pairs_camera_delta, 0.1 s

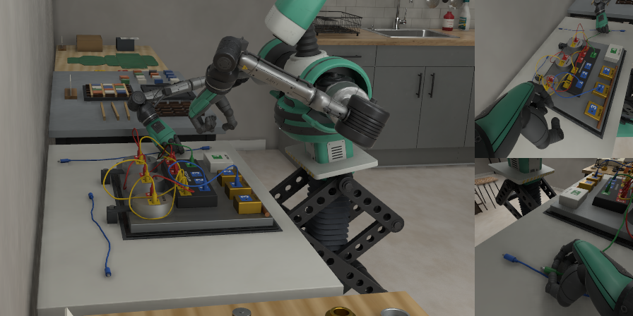R -192 -16 2391, 40 73 55, 47 35 -81, 1, tips 18 34 107, 19 55 108, 7 45 63, -10 43 56, -22 41 51. L -40 -57 1641, 34 81 48, 87 -8 -48, 12, tips 17 -28 106, 18 -66 107, 7 -44 74, -10 -40 66, -21 -39 60. Base. Camera 680, 4 -96 -29

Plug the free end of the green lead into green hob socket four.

R: position x=+1 y=-2 z=-2 rotation rx=-0.6 ry=-1.1 rz=+0.3 grip=-1 thumb thumb_x=+0 thumb_y=+10 thumb_z=-5 index index_x=+1 index_y=-9 index_z=-5 middle middle_x=+0 middle_y=-1 middle_z=+0 ring ring_x=+0 ring_y=+0 ring_z=-1 little little_x=+0 little_y=+0 little_z=+0 | L: position x=+0 y=+0 z=+0 grip=+1 thumb thumb_x=+0 thumb_y=+1 thumb_z=+0 index index_x=+0 index_y=-1 index_z=+0 middle middle_x=+0 middle_y=+0 middle_z=+0 ring ring_x=+0 ring_y=+0 ring_z=+0 little little_x=+0 little_y=+0 little_z=+0 | base forward=+0 left=+0 turn_left=+0.0
